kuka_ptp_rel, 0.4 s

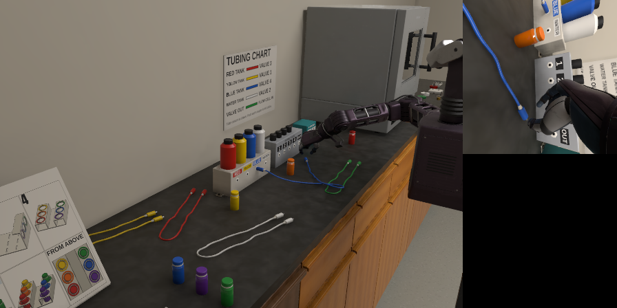R joints 88 62 -98 104 46 -48 13, 579 -285 44, 32 -43 -84, 80 60 0, 14, tips 13 21 104, 13 58 105, 5 37 62, -8 34 56, -17 33 50. Torso joints 702. Base. Camera -92 1265 653, 52 -78 -35, -83 -56 1

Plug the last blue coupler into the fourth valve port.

PTP_REL {A1 -1.66, A2 -1.30, A3 -2.89, A4 -0.94, A5 -5.65, A6 1.36, A7 5.96}
GRIP(13.9)
SET_torso({t1 -1.2})
